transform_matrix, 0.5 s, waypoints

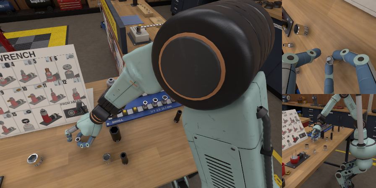R 344 362 30, -1 69 -72, 2 -72 -69, 25, tips 0 -27 147, 15 8 145, -16 9 146. Base. Camera 52 185 565, 62 -21 -75, -32 -95 0
matrix: 1.000 0.016 -0.014 0.344 0.021 -0.721 0.693 0.362 0.001 -0.693 -0.721 0.030; gripper: 0.025; thumb: 0.000 -0.027 0.147; index: 0.015 0.008 0.145; middle: -0.016 0.009 0.146
base: 0.000 0.000 0.000

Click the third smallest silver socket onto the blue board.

matrix: 1.000 0.017 -0.014 0.344 0.022 -0.721 0.693 0.362 0.002 -0.693 -0.721 0.026; gripper: 0.026; thumb: 0.000 -0.028 0.147; index: 0.016 0.008 0.145
